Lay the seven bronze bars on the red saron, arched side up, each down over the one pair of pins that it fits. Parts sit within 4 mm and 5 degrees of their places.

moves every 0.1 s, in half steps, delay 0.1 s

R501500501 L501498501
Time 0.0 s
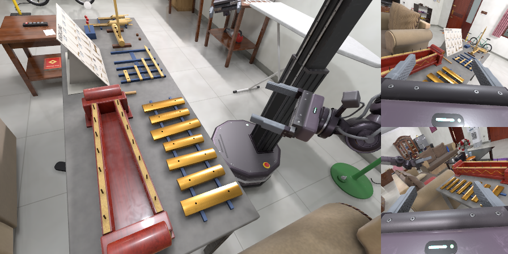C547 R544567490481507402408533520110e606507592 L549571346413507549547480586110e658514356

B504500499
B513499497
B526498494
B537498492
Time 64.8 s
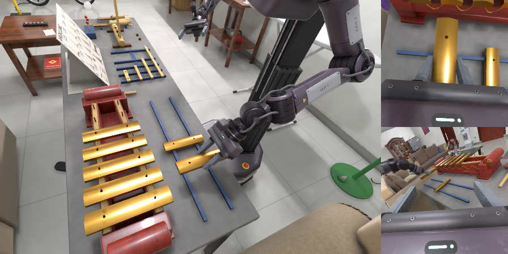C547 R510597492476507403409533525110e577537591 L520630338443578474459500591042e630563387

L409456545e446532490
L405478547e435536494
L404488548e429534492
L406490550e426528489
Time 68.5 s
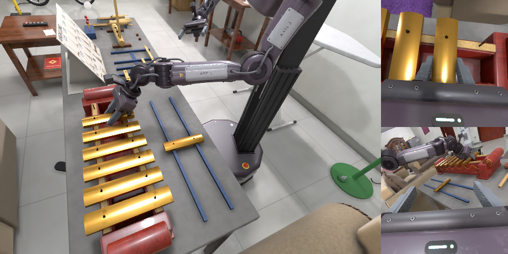C547 R510597492476507403409534525110e578537591 L437634379442577474459500591042e558573388

hold
L506502499
L506498499
L504478498
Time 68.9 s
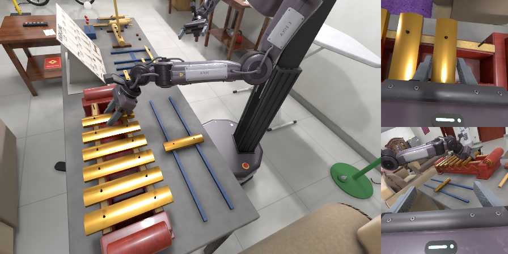C547 R510597492476507403409534525110e578537591 L437634379442577474459500591048e558573388

L507456498
L530446498e530510491
L555448499e556516489
L585466497e578516483
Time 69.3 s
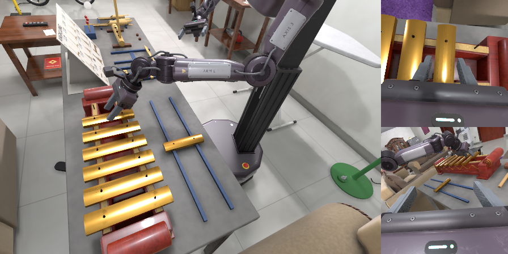C547 R510597492476507403409534525110e578537591 L439626379442577474459500591048e562574387

L605490498e595512482
L612506496e603506481
L612514496501502498500e602498482
L612520496e601488484
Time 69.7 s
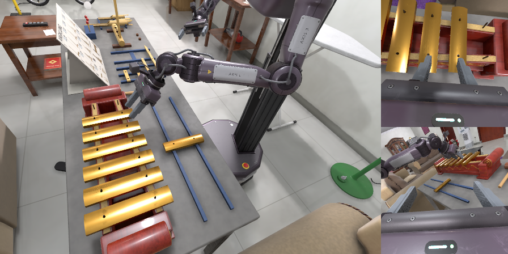C547 R510597492476507403409534525110e577537591 L460622378442577474459500591048e582577382

L611524497e599480485
L611526497500500497500e595472485
L611526497e592464485
L609526499e588458487
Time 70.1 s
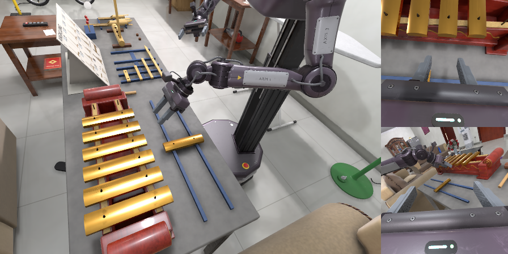C547 R510597492476507403409534525110e577537591 L485627378443578475460500592048e605572379

L605526498e583454487
L592522498501500498500e567454490
L578520499e553460494
L558514498e539470496
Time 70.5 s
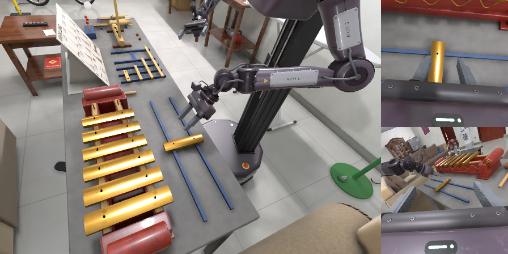C547 R510597492476507403409534525110e577537591 L507632378443579476460500592048e623562376

L541510497e525480497
L521504499
hold
hold
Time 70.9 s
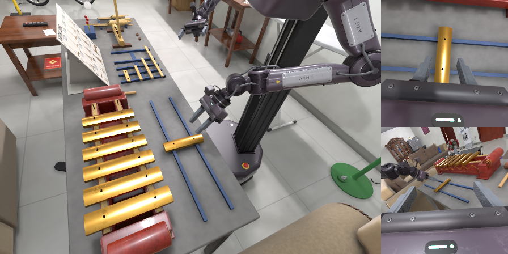C547 R510597492476507403409534525110e577537591 L517635377443579476460500592048e630557375

hold
L491516495500502500511
L482534490
L472550487
L469560485
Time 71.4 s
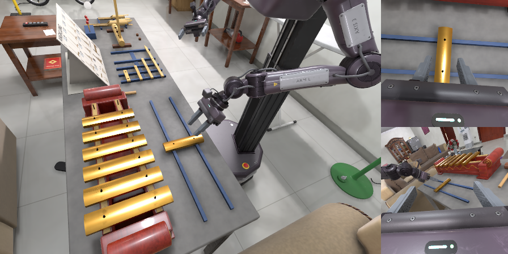C547 R510597492476507403409534525110e577537591 L514638376443579476461500592048e627559376

L470560486e461534517
L479556491
L491544495
L500530497
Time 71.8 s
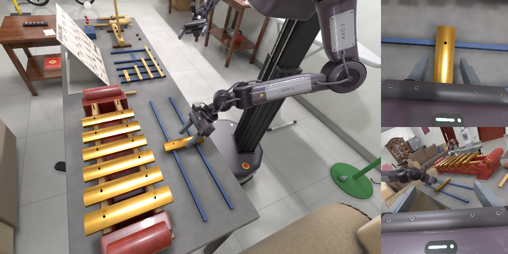C547 R510597492476507403409534525110e577537591 L508652374443579476461500592059e619566378

L503516500
hold
hold
hold
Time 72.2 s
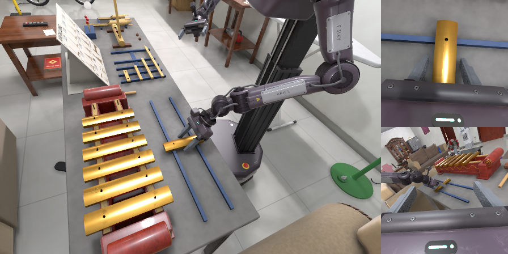C547 R510597492476507403409534525110e577537591 L507656373443579476461500592059e617568379

L501498498500500500460
L501498498500500500460
L500500500500500500460
hold
L503498500500500500460
L503498500500500500490
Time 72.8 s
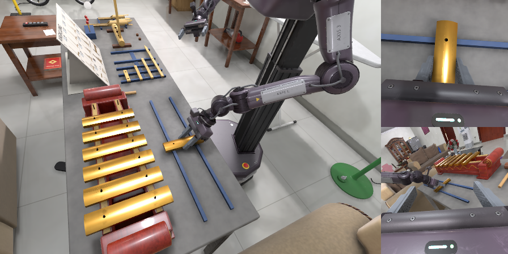C547 R510597492476507403409534525110e577537591 L507656373443579476461500592041e616568379

L503488500500500500490
L503468500500500500490
L498438499
L497416500e523480488
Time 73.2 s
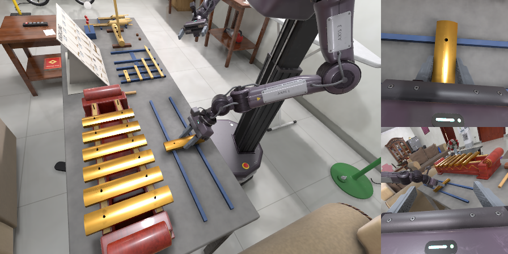C547 R510597492476507403409534525110e577537591 L508654373444580476461500592041e618567378

L495400503e522480489
L482394506e510486488
L460400511e487504494
L436418518e459526503
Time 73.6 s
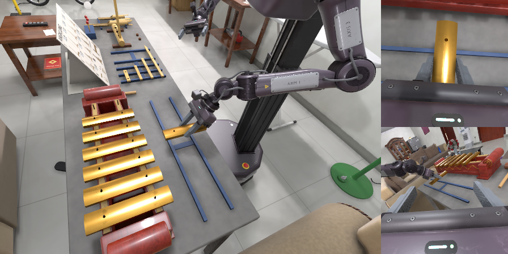C547 R510597492476507403409534525110e577537591 L506635374444580476461500592041e622563375

L415440522e432540507
L405464525500498503500e411542508
L402482529e402538510
L402488529e399530513
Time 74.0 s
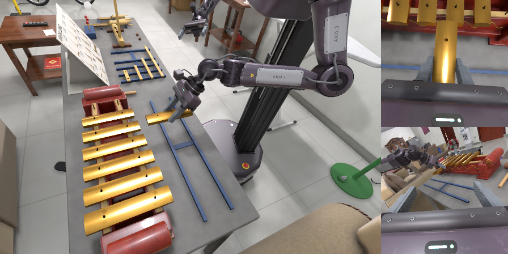C547 R510597492476507403409534525110e577537591 L489623378444579476460500592041e608570377

L402490529e398522518
L402492529e398516520
L402492529e397510522
L402492529e398502528
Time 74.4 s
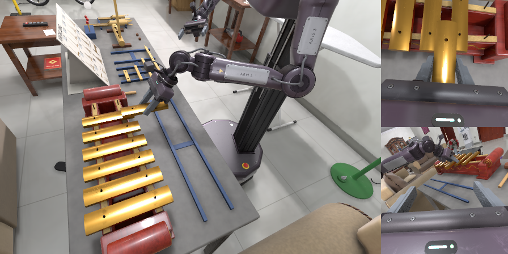C547 R510597492476507403409534525110e577537591 L466623384444579476460500592041e586576380

L404490530e398494530
L406490530499498502500e399486532
L412492526e408480534
L425494522500500503500
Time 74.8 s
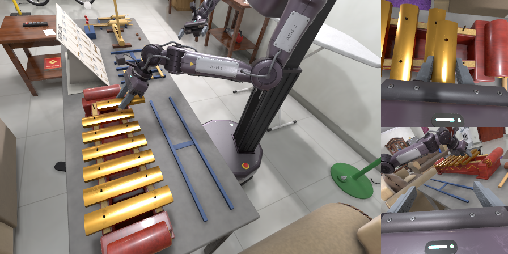C547 R510597492476507403409534525110e578537591 L444623390445580475459501591041e563575387

L446498516
L467504512
L487504507
L499498502
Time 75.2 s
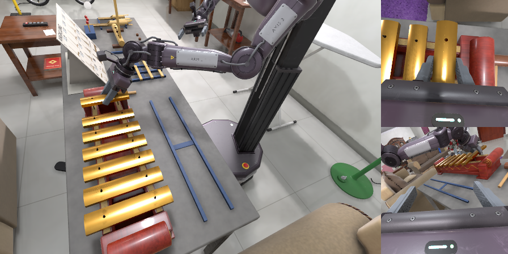C547 R510597492476507403409534525110e578537591 L430624394445579475459501591041e550571392

hold
hold
hold
hold
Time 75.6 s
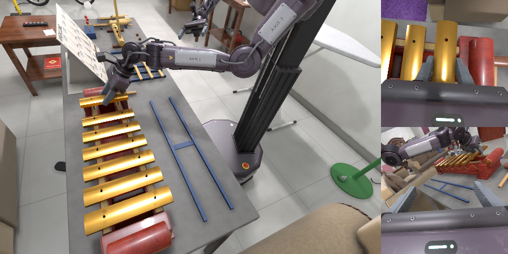C547 R510597492476507403409534525110e578537591 L430625394444579475459500591041e549570392

L502500501
L502506501500500503500
L503508500
L504510498499500502500
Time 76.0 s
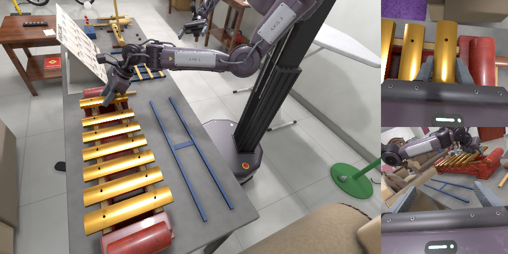C547 R510597492476507403409534525110e578537591 L429627395444579475459500591041e549570393

L503512500
L504514501
L504514501
L503512500
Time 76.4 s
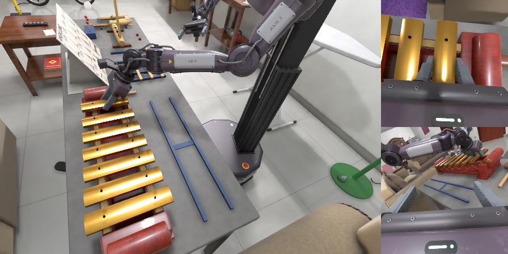C547 R510597492476507403409534525110e578537591 L429631394444579475459500591041e549570393

L503504500
hold
hold
L503500500500500500510
L503500500500500500508
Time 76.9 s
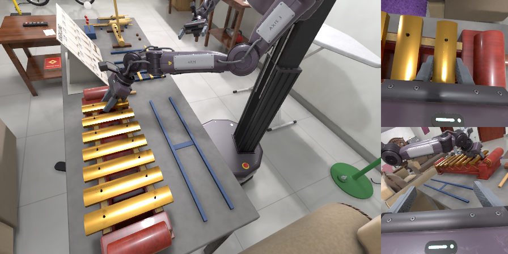C547 R510597492476507403409534525110e578537591 L429633394444579475459500591041e548570394

hold
hold
hold
hold
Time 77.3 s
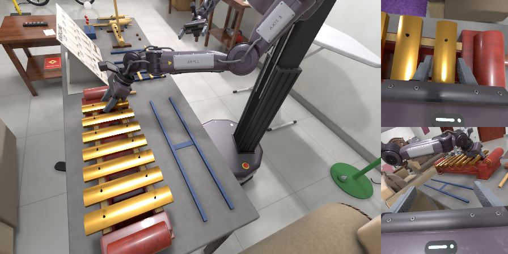C547 R510597492476507403409534525110e578537591 L429633395444579475459500591049e548570394

L504488498
L504466498
L508444496e512504492
L518426491e521508486
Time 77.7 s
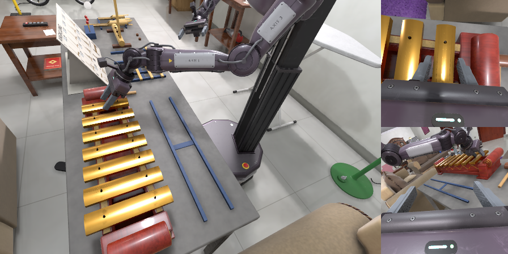C547 R510597492476507403409534525110e578537591 L429628395444579475460500591049e548570393

L535420482499500502500e536512475
L555422473499500504500
L573432467
L583442462499500504500
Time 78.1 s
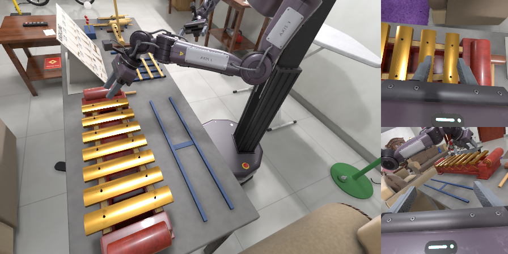C547 R510597492476507403409534525110e578537591 L439611391442577474460500591049e557573388

L582452463
L572460468497498503500
L554470475497498503500
L538480482497500503500e538504497
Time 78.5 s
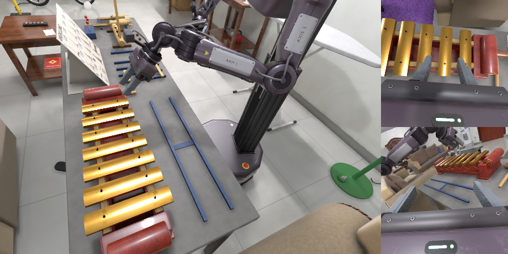C547 R510597492476507403409533525110e577537591 L455601384440575473459500591049e574575381

L524488489e524502502
hold
hold
hold
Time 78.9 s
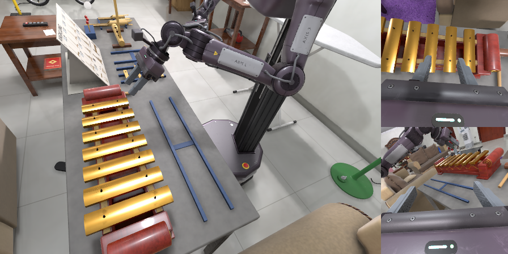C547 R510597492476507403409534525110e577537591 L459599382439574473460500591049e580575380

L501498498
hold
L504498498
L504498498
hold
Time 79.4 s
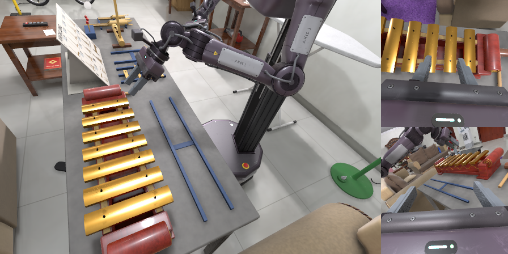C547 R510597492476507403409534525110e577537591 L459599382439574473459500591049e580575380

hold
hold
hold
hold
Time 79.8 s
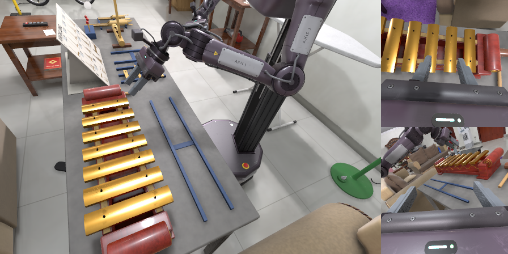C547 R510597492476507403409534525110e577537591 L459599382439574473459500591049e580576380

hold
hold
hold
hold
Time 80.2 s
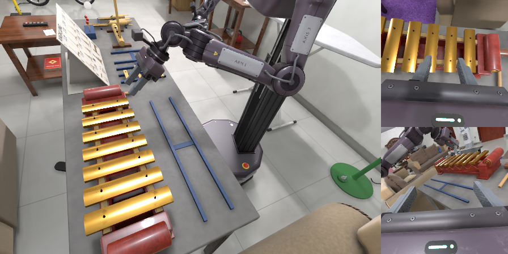C547 R510597492476507403409534525110e577537591 L459599382439574473459500591049e580576380

done
